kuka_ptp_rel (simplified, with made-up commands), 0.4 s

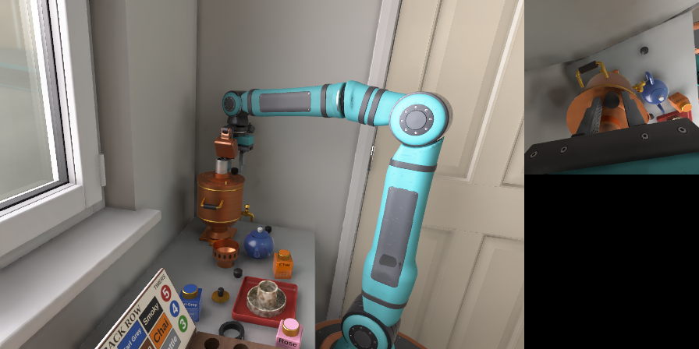R joints 0 -5 103 0 82 -107, 605 1 242, 0 0 -100, -95 -30 0, 35. Camera -66 806 558, 54 -79 -30, -81 -58 8

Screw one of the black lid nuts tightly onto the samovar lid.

PTP_REL {A1 0.03, A2 0.00, A3 0.01, A4 0.01, A5 -0.03, A6 -0.20}
GRIP(0.0)
